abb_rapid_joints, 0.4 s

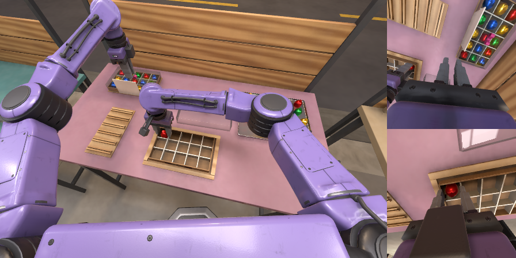R joints 84 -3 84 71 -64 -99 120, 472 112 891, 0 0 -100, -25 -97 0, 40. L joints 92 21 100 41 -55 -122 -33, 673 242 1032, 0 0 -100, 100 -8 0, 17. Torso joints 765. Base. Head -2 58. Camera 119 -2 1466, 53 -2 -85, -3 -100 0
T_ROB_R: MoveAbsJ [83.6,-3.4,84.0,70.7,-64.0,-99.4,119.9], vmax, fine, tool0;
T_ROB_R: g_MoveTo 39.8;
T_ROB_L: MoveAbsJ [92.1,21.4,99.8,41.2,-54.8,-121.9,-33.0], vmax, fine, tool0;
T_ROB_L: g_MoveTo 17.0;
Set_torso [765.0];
Set_base [0.0,0.0,0.0];
Set_head [-2.0,57.9];

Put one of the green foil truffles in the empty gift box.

T_ROB_R: MoveAbsJ [85.1,-2.7,84.4,71.8,-62.3,-100.4,120.5], vmax, fine, tool0;
T_ROB_R: g_MoveTo 45.1;
T_ROB_L: MoveAbsJ [92.1,21.4,99.8,41.3,-54.8,-121.9,-32.9], vmax, fine, tool0;
